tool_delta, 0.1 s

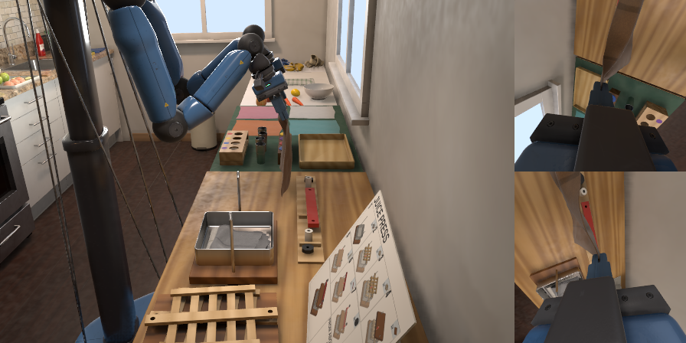R 70 392 1336, 42 91 -1, 91 -42 -3, 2. L 77 393 1576, 42 91 -1, -91 42 3, 2. Base. Camera 709, -1 40 92, 100 3 0

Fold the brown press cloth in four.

R500500500500500500498 L500500500500500500498 B500500500
